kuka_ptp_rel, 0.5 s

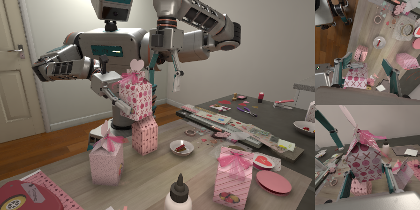R joints 88 -15 -80 73 -137 35 10, 560 400 942, 24 91 -34, 97 -26 0, 71. L joints -23 104 60 114 154 -128 62, 469 457 996, 3 -2 -100, 35 94 0, 106. Torso joints 175. Camera 1026 663 1133, -87 -35 -33, -38 92 3

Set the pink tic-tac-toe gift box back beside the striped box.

R: PTP_REL {A1 -0.12, A2 -0.09, A3 -0.08, A4 -0.20, A5 0.11, A6 -0.12, A7 -0.07}
R: GRIP(68.5)
L: PTP_REL {A1 -8.41, A2 10.81, A3 3.23, A4 -8.86, A5 -2.99, A6 6.58, A7 -0.35}
